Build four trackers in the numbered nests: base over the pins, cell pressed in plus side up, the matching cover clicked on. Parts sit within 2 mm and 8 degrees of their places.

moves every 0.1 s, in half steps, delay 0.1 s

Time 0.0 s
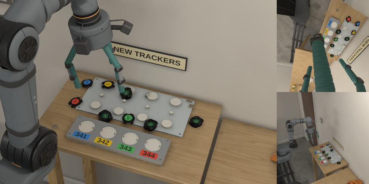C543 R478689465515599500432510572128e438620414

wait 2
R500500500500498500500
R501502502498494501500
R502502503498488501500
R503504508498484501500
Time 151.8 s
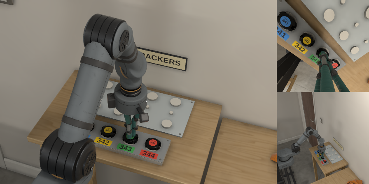C543 R495765483500600500535500594002e481644452

hold
hold
hold
hold
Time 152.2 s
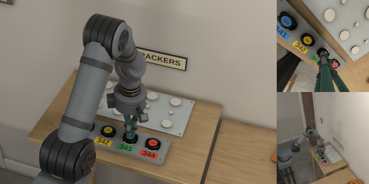C543 R495765483500600500535500594002e481644452

R500502500
R500508500
R500512500
R500514500
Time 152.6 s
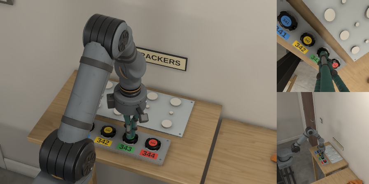C543 R495765483500600500535500594002e481644452

R500520500
R500524500
R500526500
R500528500
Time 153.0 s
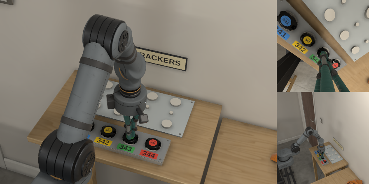C543 R495765483500600501535499594002e481644452

hold
R500530500
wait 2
R502498503
R501494502
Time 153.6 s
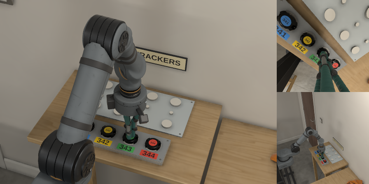C543 R495765483500600501535499594002e481644452

R500494500
R497496495
hold
hold
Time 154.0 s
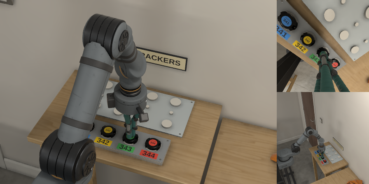C543 R495764483500600501535500594002e481643451

hold
hold
R499482498502500499540
R497464499504496499540
